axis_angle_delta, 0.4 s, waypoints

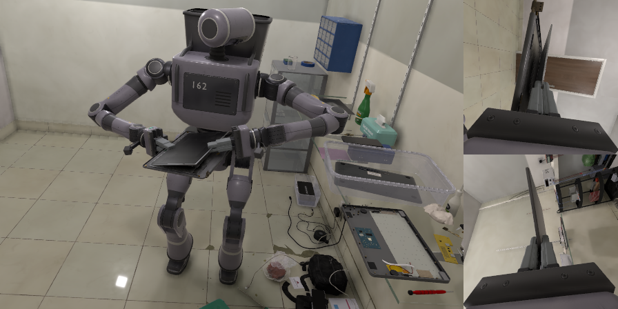R 485 -56 113, 61 79 11, 2 12 -99, 10. L 503 85 153, 33 -92 -21, -4 -23 97, 3. Camera 1502 262 645, -89 -10 -45, -16 98 9

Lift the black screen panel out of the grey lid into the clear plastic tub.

right position: -0.1 0.0 0.0; rotation: -0.76 0.01 -0.65 0.2; gripper: 0.0
left position: 0.0 0.0 -0.5; rotation: -0.99 0.04 0.13 1.2; gripper: 0.0
